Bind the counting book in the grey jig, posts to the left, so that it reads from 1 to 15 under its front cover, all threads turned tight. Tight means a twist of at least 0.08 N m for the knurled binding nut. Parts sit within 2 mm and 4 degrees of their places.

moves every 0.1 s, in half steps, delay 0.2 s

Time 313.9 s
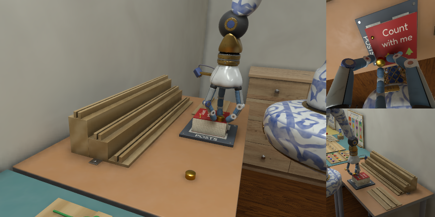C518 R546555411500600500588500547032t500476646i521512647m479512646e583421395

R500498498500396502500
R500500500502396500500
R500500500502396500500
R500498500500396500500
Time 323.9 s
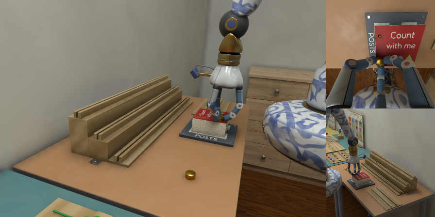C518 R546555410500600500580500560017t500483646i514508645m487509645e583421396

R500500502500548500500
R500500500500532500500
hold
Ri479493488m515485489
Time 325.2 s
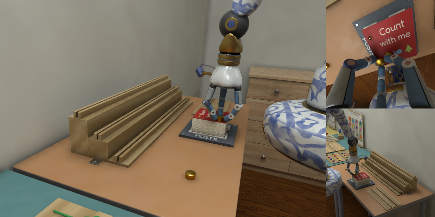C518 R546555410500600500596500529022t500480646i517508646m486511645e583421394

Rt500495501m492502501
Ri503503501
R500498498500496500500m497501501
R494482488500480500500t500499500
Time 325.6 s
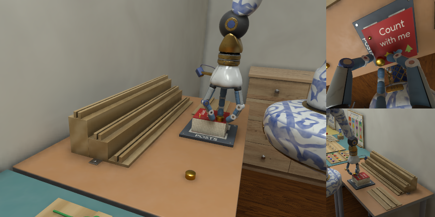C518 R546555410500600500596500529036t500473647i523512646m478514646e583421394

R487468475500458500500
R480476459500434500500m499500500
R474492449500416500500
R470498443500410500500
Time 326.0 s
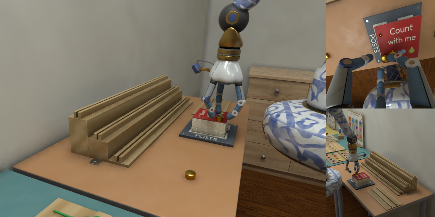C518 R544551407500600500587500549039t500472647i524513647m477514647e586420394

R470500441500408500500
R470500441500408500500
R470500443500408500500
R472498443500408500500
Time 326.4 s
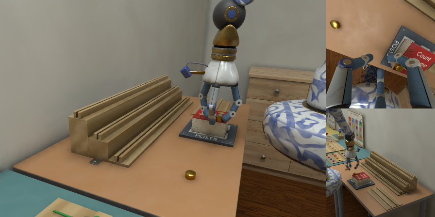C518 R537551393500600501528499596039t500472647i524513647m476514647e583421391

R472498443498408500500
R470500443498408500500
R470504443500410500500
R470512441500410502500
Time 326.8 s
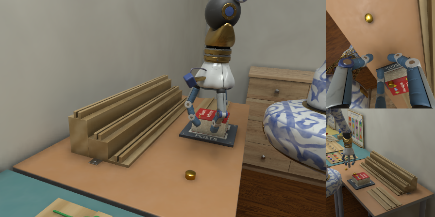C518 R531551382500600500467500594039t500472647i524513647m476514647e580422390

R470524441498408502500
R470538441498408500500
R470546443500412500500
R476540453500428502500
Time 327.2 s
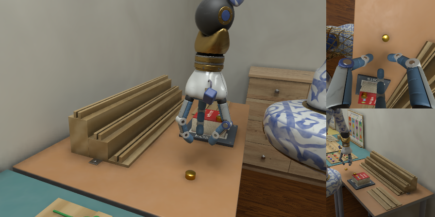C518 R524555369500600500414500551039t500472647i524513647m476514647e572426388

R483528467498448502500
R489516482498470502500
R496508492500488500500
hold
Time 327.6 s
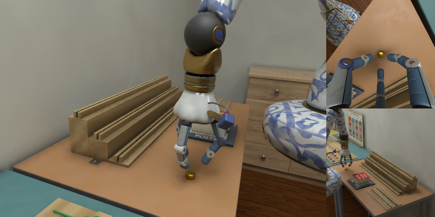C518 R519563360500600500400500504039t500472647i524513647m476514647e561435386

R500500500
hold
hold
R502508500t500502499i498499499m502499499
R504518502t500506498i492496497m507496497
